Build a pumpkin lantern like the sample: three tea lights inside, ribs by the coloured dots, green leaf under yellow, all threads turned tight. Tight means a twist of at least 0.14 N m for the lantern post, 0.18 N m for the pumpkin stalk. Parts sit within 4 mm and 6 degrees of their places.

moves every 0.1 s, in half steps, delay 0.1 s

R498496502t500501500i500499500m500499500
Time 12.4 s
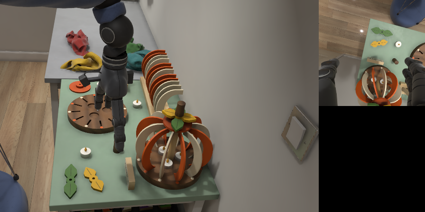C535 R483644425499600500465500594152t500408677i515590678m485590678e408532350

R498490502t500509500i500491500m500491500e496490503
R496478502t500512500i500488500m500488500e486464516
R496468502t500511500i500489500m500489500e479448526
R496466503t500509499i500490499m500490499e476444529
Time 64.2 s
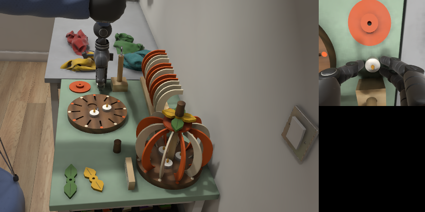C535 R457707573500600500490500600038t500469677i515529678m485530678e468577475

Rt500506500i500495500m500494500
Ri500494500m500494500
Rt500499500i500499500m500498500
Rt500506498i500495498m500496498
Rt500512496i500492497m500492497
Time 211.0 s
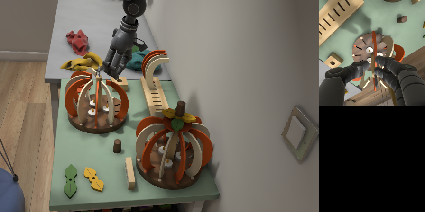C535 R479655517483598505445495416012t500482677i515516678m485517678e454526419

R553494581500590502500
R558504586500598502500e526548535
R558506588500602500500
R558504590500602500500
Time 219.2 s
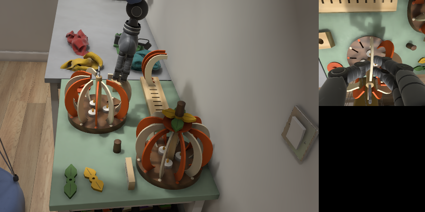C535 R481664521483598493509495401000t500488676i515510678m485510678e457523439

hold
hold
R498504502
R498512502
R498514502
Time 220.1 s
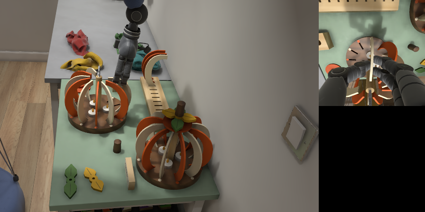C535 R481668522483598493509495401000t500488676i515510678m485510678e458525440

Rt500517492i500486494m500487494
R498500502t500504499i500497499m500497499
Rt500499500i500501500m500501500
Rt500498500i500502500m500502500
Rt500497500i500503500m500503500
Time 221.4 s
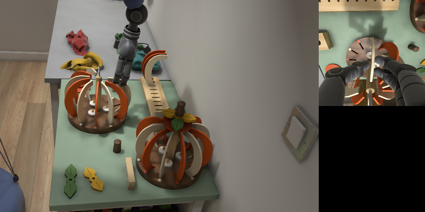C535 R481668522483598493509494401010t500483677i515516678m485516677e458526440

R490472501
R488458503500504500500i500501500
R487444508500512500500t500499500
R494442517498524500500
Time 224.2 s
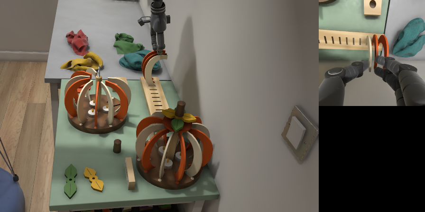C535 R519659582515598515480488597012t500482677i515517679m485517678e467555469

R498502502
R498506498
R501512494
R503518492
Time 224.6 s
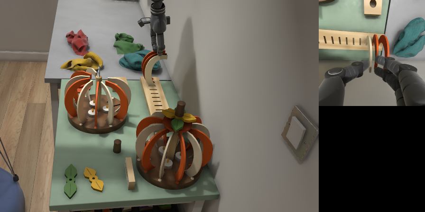C535 R519660581515598515480488597012t500482677i515517679m485517678e467556469

R501522490
R501520488
R502518486
R502516486
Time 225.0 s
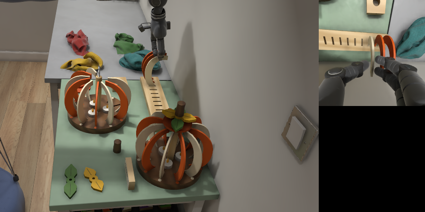C535 R520665579515598515480488597012t500482677i515517679m485517678e468559467

R499512488
R499508492
hold
hold
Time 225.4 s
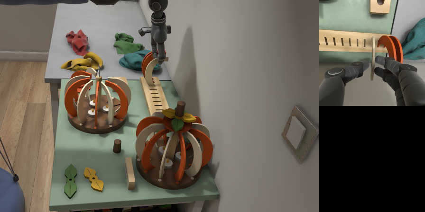C535 R521668576515598515480488597012t500482677i515517679m485517678e468561465

hold
Rt500505500i500494499m500496500
hold
Rt500505500i500494500
Rt500505500i500500499m500496500
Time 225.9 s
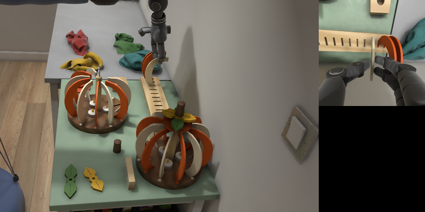C535 R521668576515598515480488597007t500485677i515514678m485514678e468561465

Rt500502500i500501500m500496500
Ri500497499m500499500
Rt500511494i500488496m500492496
Rt500520489i500481492m500485492
Rt500526486i500478490m500480491
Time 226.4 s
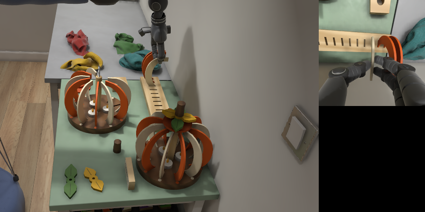C535 R521668576515598515480488597003t500487677i515514678m485513678e468561465

R498496504m500481491
Rt500524487
R495494505
R496488503
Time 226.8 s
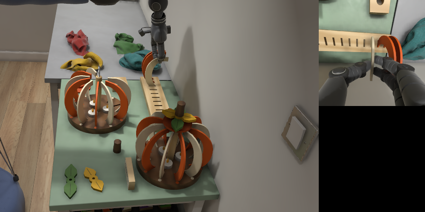C535 R521668577515598515480488597000t500489676i515512678m485511677e468561465

R498478502
R498466500500498500500
R495454495500492500500
R489450491498480500500
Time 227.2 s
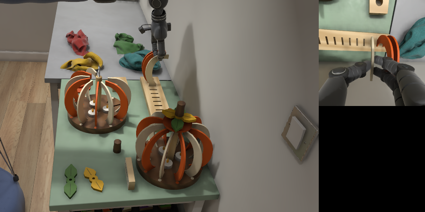C535 R521665577515598515480488597000t500489676i515512678m485511677e468559465

R482458484498460500500e495464477
R472470479498440500500
R463484471498418500500
R457494469498404500500
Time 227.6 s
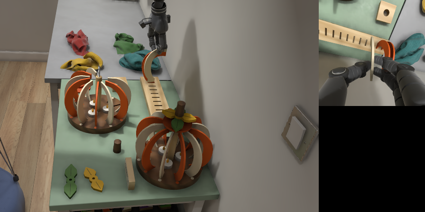C535 R517656573511598518454489588000t500489676i515512678m485511677e467551459

R456498464498396500500e493472471
R455498468498396500500e492466487
R457498469498398500500e490462499
R455500470498398500500
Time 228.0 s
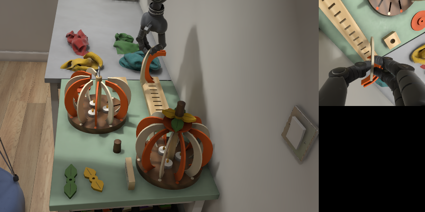C535 R508655566497598520407490534000t500489676i515512678m485511677e465544452

R455498468498398498500
R455498468500398498500
R453500468500396500500e484450534
R451500468498392500500e478442546
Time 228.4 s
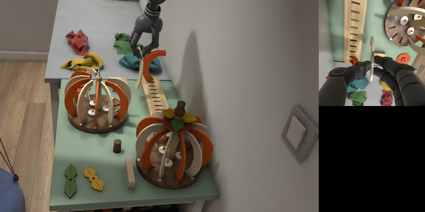C535 R499656559486598513408492461000t500489676i515511678m485511677e463535454

R451498470500392498500e476438549
R449498470500392500500
R451498468500394500500
R450500466500392500500
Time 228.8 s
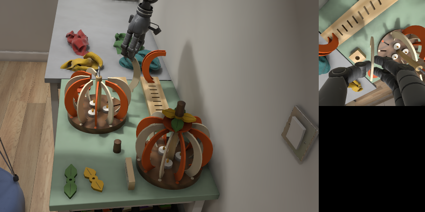C535 R489656552481598499463492408000t500489676i515511678m485511677e457521462

R452500466500392500500
R451498468500394500500e461438544
R449500470500394500500e459440539
R451504470500400500500e464450530
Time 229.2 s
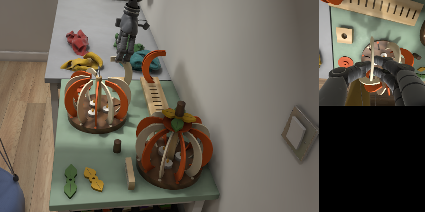C535 R479656544487598487540493409000t500489676i515511678m485511677e449507471

R459512475500416502500e492488501
R470518480500436502500e523530473
R482524486500458502500e534546468
R491520495500480502500e524536483
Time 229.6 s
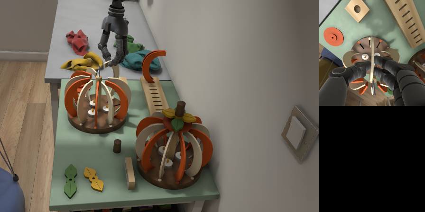C535 R471658539496598482584493446000t500489676i515511678m485511677e447503471

R494510501500492500500e513522495
Re506510499
hold
hold
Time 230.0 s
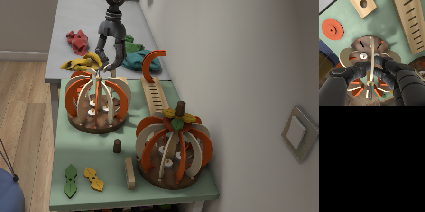C535 R470662537498598482591494459000t500489676i515511678m485511677e450508469

hold
hold
hold
R498498502
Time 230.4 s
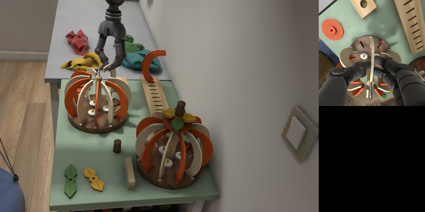C535 R470662537498598482591494459000t500489676i515511678m485511677e450508469

hold
R498498500
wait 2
R498498502
R498498500500502500500
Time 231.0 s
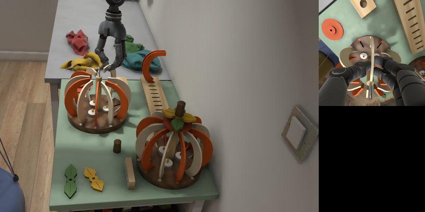C535 R470662537498598482591494459000t500489676i515511678m485511677e450508468

R498500500
R498500500500502500500
R498504500
R498508502
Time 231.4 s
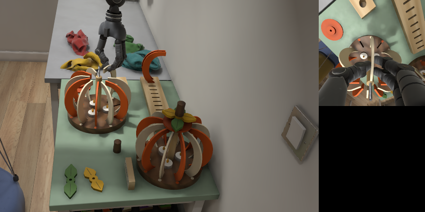C535 R470662537498598482590494458000t500489676i515511678m485511677e450508468

R498510502
R498508502
hold
hold
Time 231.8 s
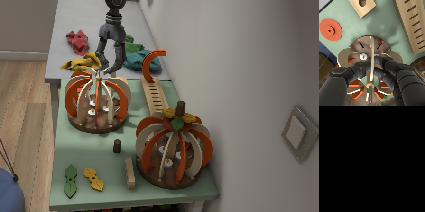C535 R470665537498598482590494457000t500489676i515511678m485511677e451510468

hold
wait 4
R498504502e508516499
R498510502e515528494
R498514502e519536490
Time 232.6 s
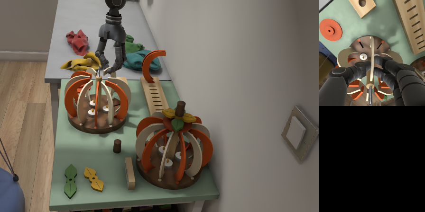C535 R470665537498598482590494457000t500489676i515511678m485511677e451511468

R498512502e519534492
R498506502e513524495
hold
R496500502
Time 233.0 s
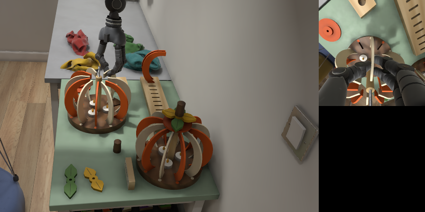C535 R470668537498598482590494457000t500489676i515511678m485512677e454516466

hold
R498500502t500518491i500485493m500485493
Rt500506497i500495498m500495498
Rt500499500i500501500m500501500
Rt500498500i500502500m500502500
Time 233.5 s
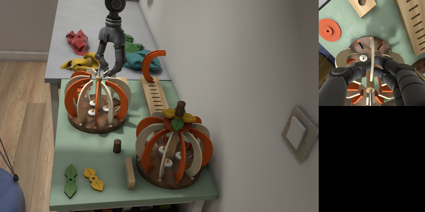C535 R470668537498598482590494457000t500489676i515512678m485512677e454516466

Rt500497500i500503500m500503500
Rt500497500i500503500m500503500
hold
Rt500497500m500501500
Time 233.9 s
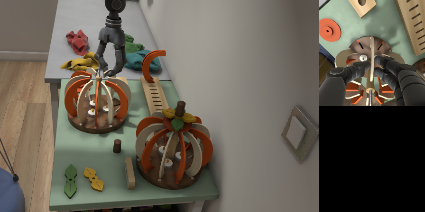C535 R470668537498598482590494457008t500485676i515515678m485515677e455516466

Ri500501500m500501500
R496494502t500498500
R496490502m500501501
R494476497
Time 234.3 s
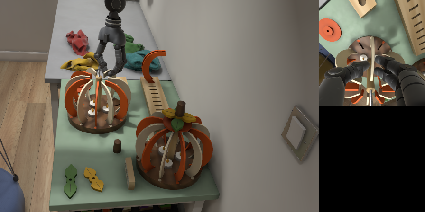C535 R470668537498598482590494457011t500483676i515516678m485516677e454516466

R493462493500502500500t500499500
R493448491500508500500
R497442496498518500500
R507448505498536500500
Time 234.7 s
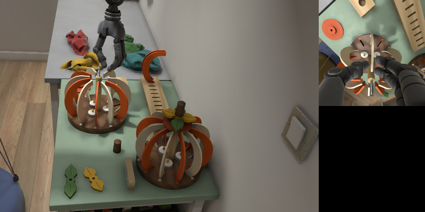C535 R469661535497598482589494455012t500482676i515517678m485517678e452512463

R520462520498556500500
R532482534498576500500
R539496543498592500500e526550505
R543502547500600500500
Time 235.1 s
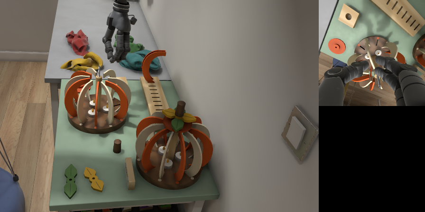C535 R474653540490598484559493419013t500482676i515517678m485517678e453513461

R542502549498602498500
R540502549498602498500
R540502549498602500500
R543502547500604500500
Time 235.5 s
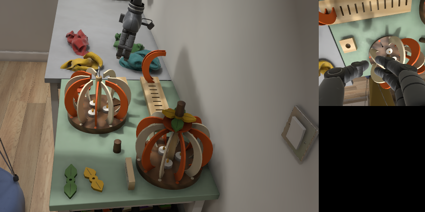C535 R483654551482598494487492401013t500482676i515517678m485517678e459526460

R543504547500602500500e522564486
R542504549500604500500
R540502551500604500500
R540502549500604500500
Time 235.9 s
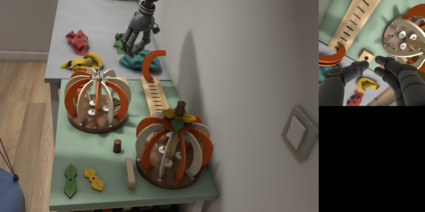C535 R493655561482598508422490438013t500482676i515517678m485517678e464539458

R540502549500604500500
R540502549500604500500e512552503
R538502549500602500500e508544513
R538502551502604500500e508542521
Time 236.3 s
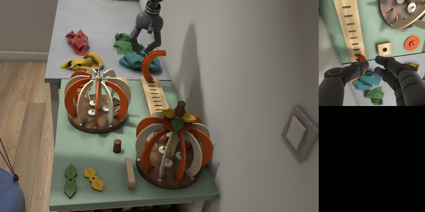C535 R502656571491598518401489509013t500482676i515517678m485517678e467551457

R538502551502604500500
R536502551502602500500
R536504553502600500500e501528557
R533506546500588498500e495498562
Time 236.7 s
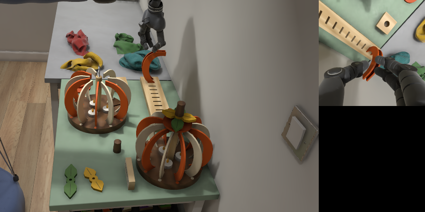C535 R511658582505598520435488575013t500482676i515517678m485517678e468559463

R525504539500574498500e491478561
R517502526500552498500e490476547
R510500515500532498500e494488536
R503498506500514498500e498500518
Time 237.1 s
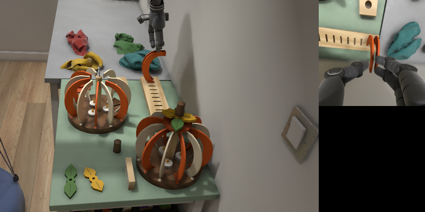C535 R517659589514598515477488597013t500482676i515517678m485517678e466556475

R500498504
hold
hold
hold
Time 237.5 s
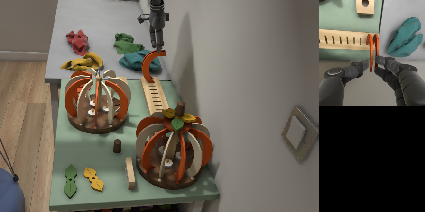C535 R518659589515598515480488597013t500482676i515517678m485517678e466555477

hold
R504502497500500500500
R511508491500500502500
R513512490
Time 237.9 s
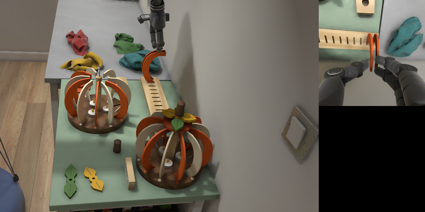C535 R519660588515598515480488597013t500482676i515517678m485517678e466555477

R511512491
R505510495
R498508496
R497504494
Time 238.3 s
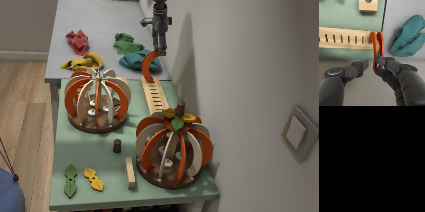C535 R521662587514598515480488597012t500482676i515516678m485517678e467557476

R499504488i500502501
R499502488
R497498490
R492492499
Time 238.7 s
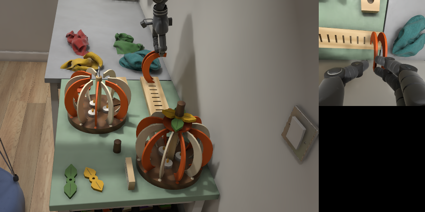C535 R521662584514598515480488597012t500482676i515516677m485517678e467557474

R485486508i500502501
R480480514
R480482514i500499500
R487490508i500499500
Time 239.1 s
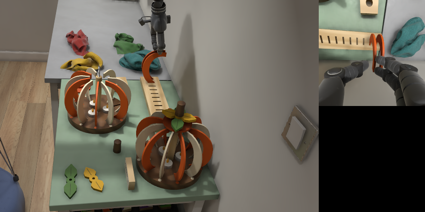C535 R519660586514598515480488597013t500482676i515518678m485517678e467556474

hold
hold
hold
hold
